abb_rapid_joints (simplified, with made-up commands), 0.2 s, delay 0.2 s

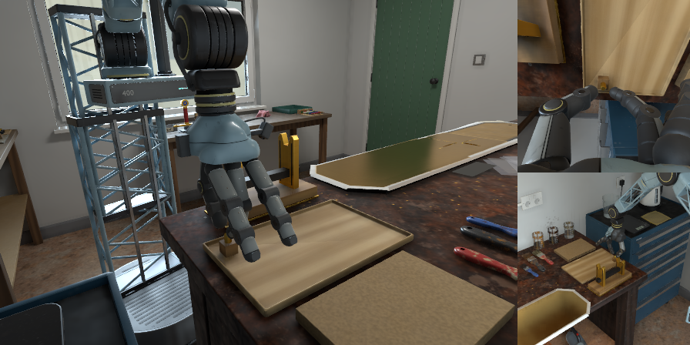R joints 16 52 3 87 -3 40 -2, 799 -186 966, 2 -1 -100, 98 -17 3, 20, tips 0 -23 176, 30 125 157, 0 20 178, -30 125 157. Torso joints 648. Camera 1174 -465 1203, -69 66 -32, 70 71 -4
MoveAbsJ [15.9,52.0,2.7,87.0,-3.5,39.7,-1.6], v10, fine, tool0;
g_MoveTo 19.6;
Set_thumb [0.0,-22.5,175.8];
Set_index [30.3,124.6,156.6];
Set_middle [0.0,20.4,178.2];
Set_ring [-30.3,124.5,156.8];
Set_torso [648.2];

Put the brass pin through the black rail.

MoveAbsJ [15.8,53.2,2.6,86.9,-3.5,38.5,-1.6], v40, fine, tool0;
g_MoveTo 19.9;
Set_thumb [0.0,-22.6,176.3];
Set_index [30.3,125.6,157.0];
Set_middle [0.0,20.8,178.3];
Set_ring [-30.3,124.3,157.0];
